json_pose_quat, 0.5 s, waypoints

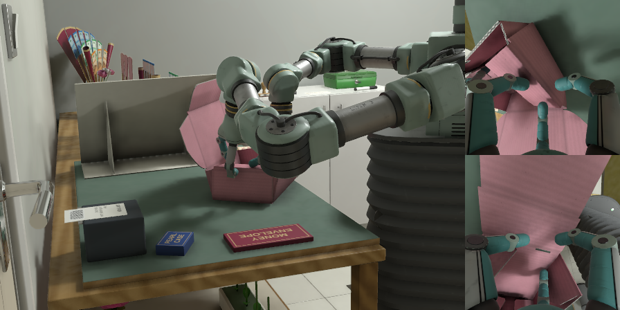R 476 -109 33, 0 3 -100, -97 24 1, 76, tips 0 -30 132, 26 15 133, -66 41 145. L 520 128 94, 14 -32 -94, 6 95 -32, 45, tips 0 30 133, 27 -16 133, -26 -15 133. Base. Camera 90 1405 439, 32 -92 -23, -95 -32 -4
{"right": {"position": [0.476, -0.109, 0.033], "rotation": [0.009, -0.616, 0.788, 0.011], "gripper": 0.076, "thumb": [0.000, -0.030, 0.132], "index": [0.026, 0.015, 0.133], "middle": [-0.066, 0.041, 0.145]}, "left": {"position": [0.520, 0.128, 0.094], "rotation": [0.073, 0.017, 0.984, -0.161], "gripper": 0.045, "thumb": [0.000, 0.030, 0.133], "index": [0.027, -0.016, 0.133], "middle": [-0.026, -0.015, 0.133]}, "base": [0.000, 0.000, 0.000]}

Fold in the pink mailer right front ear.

{"right": {"position": [0.473, -0.106, 0.033], "rotation": [0.010, -0.618, 0.786, 0.012], "gripper": 0.072, "thumb": [0.000, -0.030, 0.133], "middle": [-0.064, 0.031, 0.150]}, "left": {"position": [0.519, 0.127, 0.083], "rotation": [0.076, 0.021, 0.985, -0.156], "gripper": 0.056, "index": [0.044, -0.018, 0.140], "middle": [-0.027, -0.015, 0.133]}}
